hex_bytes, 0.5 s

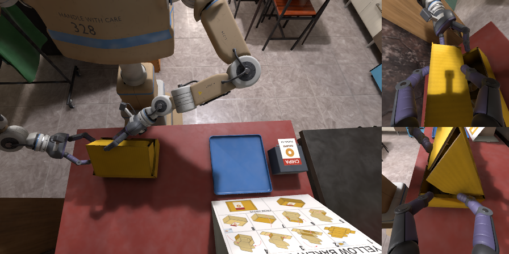R -345 702 175, 80 60 -1, -1 0 -100, 48, tips 0 -32 146, 0 32 147. L -252 624 186, -80 43 -42, 1 71 70, 60, tips 0 40 146, 0 -37 147. Base. Camera 800, 4 93 37, 100 -5 0

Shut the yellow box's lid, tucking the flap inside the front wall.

8027FC80080080080088D80080080080080080079999D8508BC80C8E0AC18006F17AF8009B4776800800800
